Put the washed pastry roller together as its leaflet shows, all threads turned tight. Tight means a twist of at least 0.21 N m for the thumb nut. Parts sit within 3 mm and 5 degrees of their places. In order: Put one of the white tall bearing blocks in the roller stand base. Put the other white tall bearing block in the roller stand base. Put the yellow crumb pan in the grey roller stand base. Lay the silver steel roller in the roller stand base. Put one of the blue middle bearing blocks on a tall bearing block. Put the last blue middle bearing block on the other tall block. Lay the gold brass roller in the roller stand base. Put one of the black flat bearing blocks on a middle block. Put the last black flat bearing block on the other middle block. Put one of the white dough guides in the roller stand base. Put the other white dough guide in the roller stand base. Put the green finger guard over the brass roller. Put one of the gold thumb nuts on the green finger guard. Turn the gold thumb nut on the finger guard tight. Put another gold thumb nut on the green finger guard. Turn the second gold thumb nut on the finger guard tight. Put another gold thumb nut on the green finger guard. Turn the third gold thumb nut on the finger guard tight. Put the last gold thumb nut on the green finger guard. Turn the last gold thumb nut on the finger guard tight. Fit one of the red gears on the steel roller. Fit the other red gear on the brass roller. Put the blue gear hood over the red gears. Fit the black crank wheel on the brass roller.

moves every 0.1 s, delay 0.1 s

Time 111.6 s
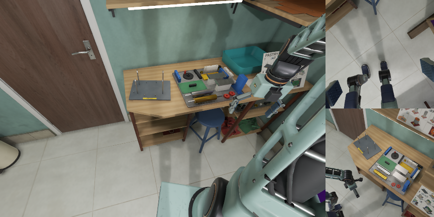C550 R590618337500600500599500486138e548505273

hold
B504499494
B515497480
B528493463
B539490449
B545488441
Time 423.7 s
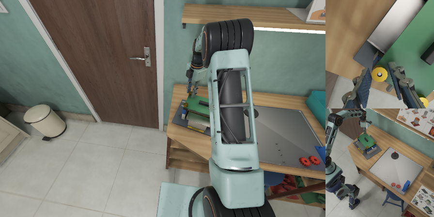C550 R542647402501600500558499419035e532538323

R500500500500446500500
R500500500500446500500
R500500500500446500500
R500500500500446501500
R500500500500445501500
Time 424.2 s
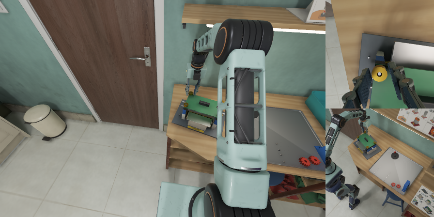C550 R542647402501600500599499510035e541537323

R500500500500446500500
R500500500500446500500
R500500500501446500500
R500500500501446500500
R500500500500445500500
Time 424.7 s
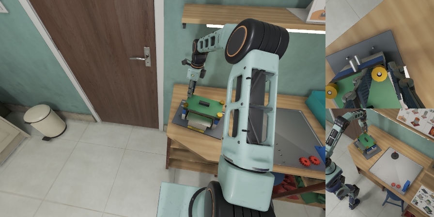C550 R542647402501600500542500591035e549538323

R500500500500446500500
R500500500500446500500
R500500500500445500500
R500500500500446500500
R500500500500445500500
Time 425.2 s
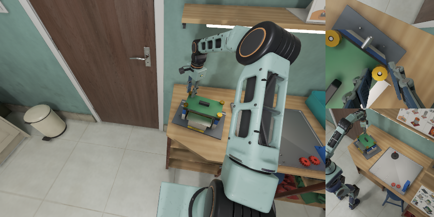C550 R542647402501600500442500582035e556541323

R500500500500445500500
R500500500500450500481
R500500500500469500500
R500500500500494501500
R500500500500524500500
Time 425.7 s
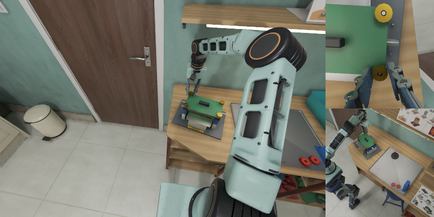C550 R542647402501600500400501506026e563544323

R500500500500545500500
R500500500500554500500
R500500500500554500500e490495500
R500500500500554500500
R500500500500555500500
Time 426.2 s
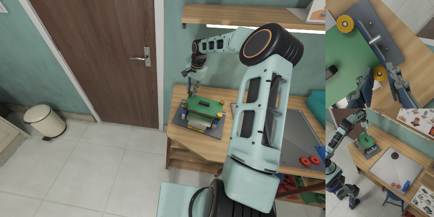C550 R542647402500600500432500573025e558541323

R500500500499554500500
R500500500499555500500
R500500500500556500500
R500500500500554500500
R500501500499555500500
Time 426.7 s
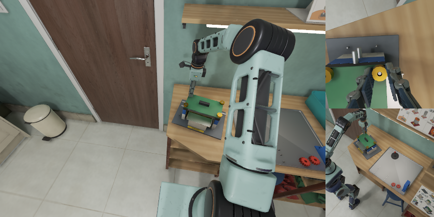C550 R542647402500600501530499596025e550539322

R500501500499554500500
R500501500499555500500
R500501500499555500500
R500501500499554500500
R500501500499554500500
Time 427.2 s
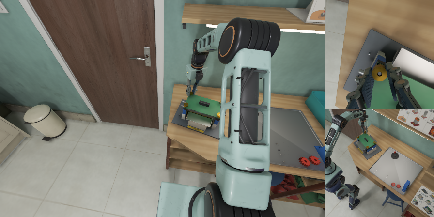C550 R542647402500600500598500522025e542537323

R500501500500555500500
R501501500500555500500
R501501500500555500500
R501501500499555500500
R501501500499555500500
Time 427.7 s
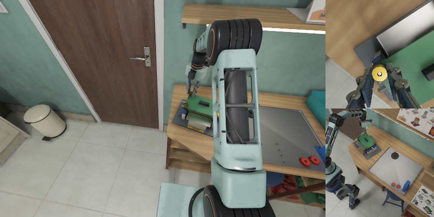C550 R542647402500600500569500427025e534537323

R501501500499555499500
R501501500499554499500
R501501500499554499500
R501502500499555499500
R501502500499554499500
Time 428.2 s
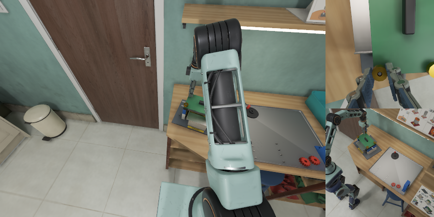C550 R542647402500600500471500404025e526539324

R501502500499554499500
R501502499499555499500
R501502499499555499500
R501502499499552499500
R501502499499531499500
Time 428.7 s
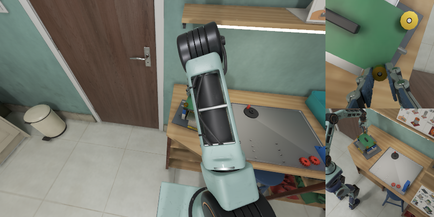C550 R542647402500600500403500477025e518542324

R501502499499510499500
hold
hold
R501501499500498500510
R501501499500494500500
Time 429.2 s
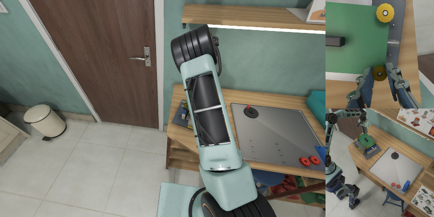C550 R542647402500600500400500505025e516543324

R501501500500475500500
R500500501500455500500
R500499500500446500500
R499499500500446500500
R499500500500445500500
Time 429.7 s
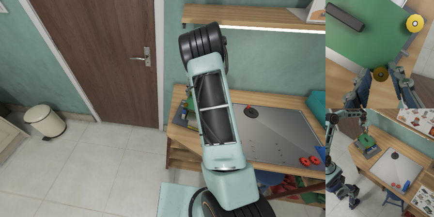C550 R542647402500600500413500450035e521541324

R500500500501446500500
R500500500501445500500
R500500500500444500500
R500500500500445500500
R500499500500446501500
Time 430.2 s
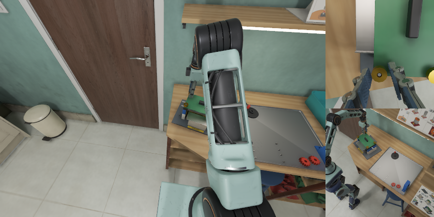C550 R542647402501600500501500400035e528538324

R499499500500446501500
R500500500500445500500
R500500500500445500500
R500500500500446500500
R500500500500446500500
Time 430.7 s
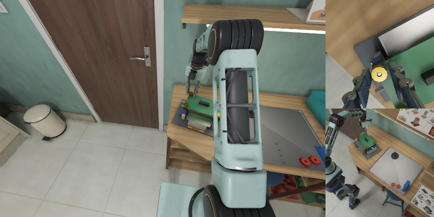C550 R542647402500600500587500450035e536537323

R500500500500446500500
R500500500500445500500
R500500500500446501500
R500500500500446501500
R500500500500446500500
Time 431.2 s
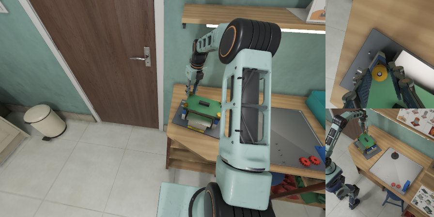C550 R542647402500600500587500550035e545538323

R499500500500446500500
R500500500500445500500
R501500500500445500500
R500500500500446500500
R499500500501445501500
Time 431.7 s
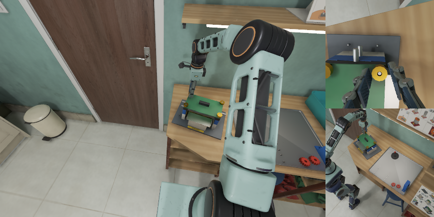C550 R542647402501600500501500600035e552540323

R500500500500446501500
R501500500500445500500
R500500500500446500500
R499500500501445500500
R500500500501449500482
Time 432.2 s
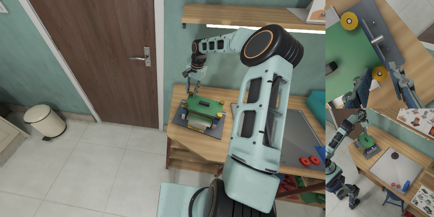C550 R542647401500600500414501551035e560543323

R500500500500470500500
R500500500500496500500
R500500500500523500500
R500500500500545500500
R500500500500554500500
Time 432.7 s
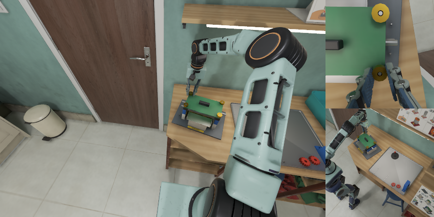C550 R542647402500600500402500521025e562544323

R500500500500555500500
R500500500500554500500
R500500500500554500500
R500500500500555500500
R500501500499555500500
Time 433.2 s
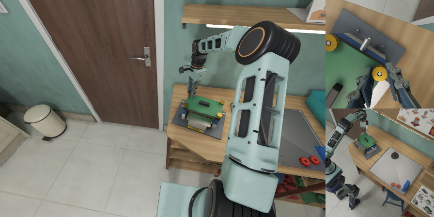C550 R542647402500600500468500595025e554540322

R500501500499555500500
R500501500499555500500
R500501500499556500500
R500501500499554500500
R500501500499555500500
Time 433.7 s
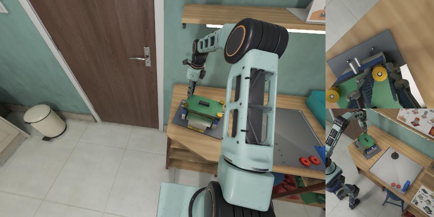C550 R542647402500600500566500575025e546538323

R500501500499556500500
R500501500499555500500
R500501500500554500500
R500501500500554500500
R500501500499555500500
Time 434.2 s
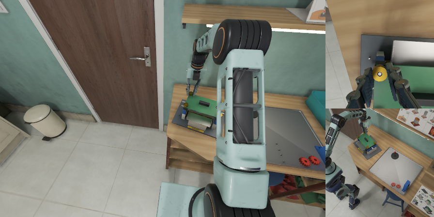C550 R542647402500600500598500481025e538537323

R500501500499556500500
R500501500499555499500
R501501500500554499500
R501502500500555499500
R501502500499555499500
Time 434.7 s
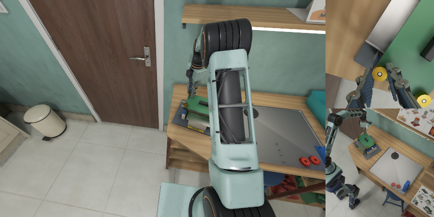C550 R542647402500600500533500406025e530538323

R501502500499555500500
R501502500500555499500
R501502500499556499500
R501502500499555499500
R501502500499555499500
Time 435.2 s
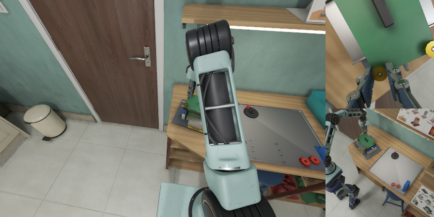C550 R542647402500600500435500424025e522540324

R501502500500554499500
R501502500500551499500
R501502500499532499500
R501502500499511499500
hold
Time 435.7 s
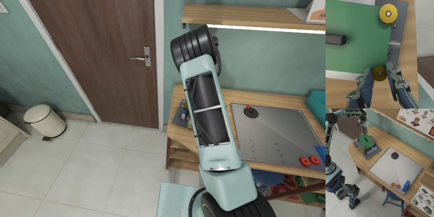C550 R542647402500600500400500503025e516543325

hold
R501502500500498500510
R501501500500494500500
R501501500500476500500
R500500500500458500500
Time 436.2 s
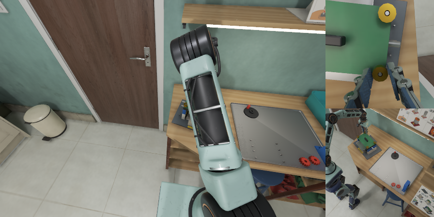C550 R542648402500600500400500501035e516543325

R500500500500450500500
R500499500501449500500
R500499500501449500500
R500500500500448500500
R500500500500449500500
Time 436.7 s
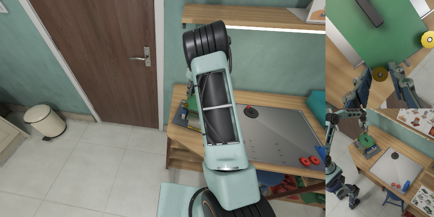C550 R542647402500600500437501423035e522540324

R500499500500448500500
R500499500500449500500
R500500500500449501500
R500500500500448501500
R500500500500449500500
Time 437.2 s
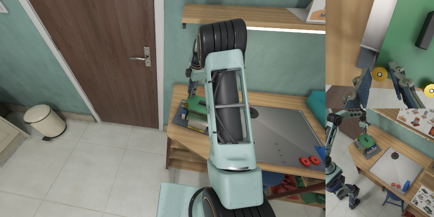C550 R542647402500600500529500404035e530538323

R499500500500449500500
R500500500500449500500
R501500500500448501500
R500500500500449501500
R500500500500450500500
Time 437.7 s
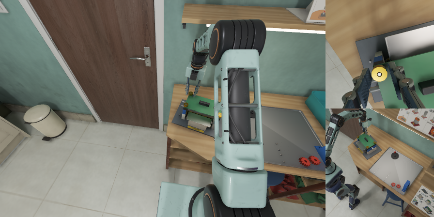C550 R542647402500600500596500471035e538538323

R499500500500449500500
R500500500500448500500
R500500500500449500500
R500500500500449500500
R500500500500449501500
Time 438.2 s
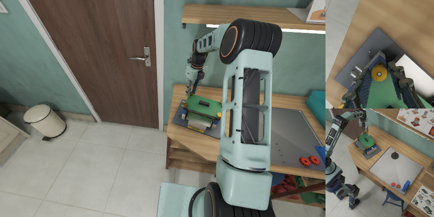C550 R542647402501600500578500563035e545538323

R500500500500448501500
R500500500501453500481
R500500500500471500500
R500500500500496500500
R499500500500522500500
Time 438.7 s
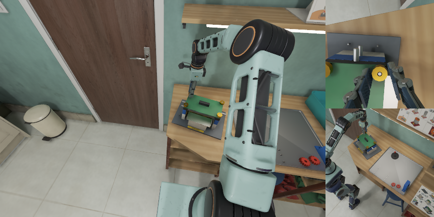C550 R542647402500600500506500600028e552539323

R499501500500541500500
R499501500500549500500
R499501500500552500500
R500501500500550500500
R500501501500550500500
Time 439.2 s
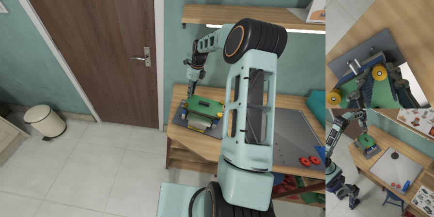C550 R542647402500600500570500571025e546538323

R500501501500551500500
R500501501499550500500
R500501501499551500500
R500501501500551500500
R501501501500551499500
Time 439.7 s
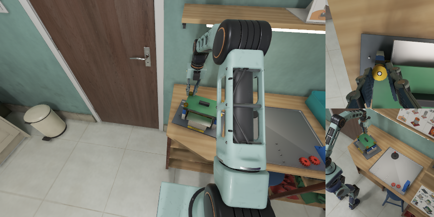C550 R542647402500600500599500484025e538538323

R501501501500551499500
R501501500500550499500
R501502500500551499500
R501502500500552500500
R501502500499552500500
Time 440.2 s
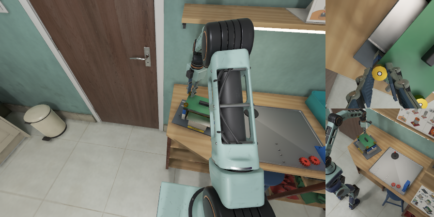C550 R542647402500600500544500410026e531538323

R501501500499552500500
R500501500500551499500
R500500500500552499500
R500500500499547500500
R500500500500529500500
